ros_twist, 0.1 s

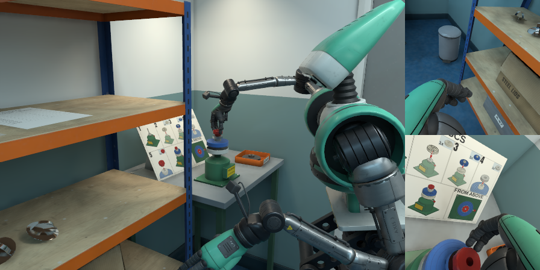R 508 -436 231, 0 1 -100, 52 -85 0, 43, tips 14 16 124, 24 74 125, 6 74 125, -10 43 56, -22 42 50. L 416 304 75, 52 -47 -71, -54 -83 16, 96, tips 15 12 123, 21 -106 124, 4 -106 125, -13 -107 122, -28 -104 102. Base. Camera 246 1008 569, 22 -95 -24, -97 -22 0

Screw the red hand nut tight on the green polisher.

right_twist: {linear: {x: -0.003, y: 0.000, z: -0.004}, angular: {x: 0.02, y: -0.01, z: 2.09}}
right_gripper: {position: 0.051}
right_thumb: {thumb_x: 0.005, thumb_y: -0.028, thumb_z: 0.002}
right_index: {index_x: 0.000, index_y: 0.017, index_z: 0.000}
right_middle: {middle_x: 0.000, middle_y: 0.017, middle_z: 0.000}
right_ring: {ring_x: 0.001, ring_y: -0.009, ring_z: 0.027}
right_little: {little_x: -0.004, little_y: -0.010, little_z: 0.020}
left_twist: {linear: {x: 0.000, y: 0.000, z: 0.000}, angular: {x: 0.00, y: 0.00, z: 0.00}}
left_gripper: {position: 0.096}
left_thumb: {thumb_x: 0.000, thumb_y: 0.000, thumb_z: 0.000}
left_index: {index_x: 0.000, index_y: 0.000, index_z: 0.000}
left_middle: {middle_x: 0.000, middle_y: 0.000, middle_z: 0.000}
left_ring: {ring_x: 0.000, ring_y: 0.000, ring_z: 0.000}
left_little: {little_x: 0.000, little_y: 0.000, little_z: 0.000}
cmd_vel: {linear: {x: 0.000, y: 0.000}, angular: {z: 0.00}}
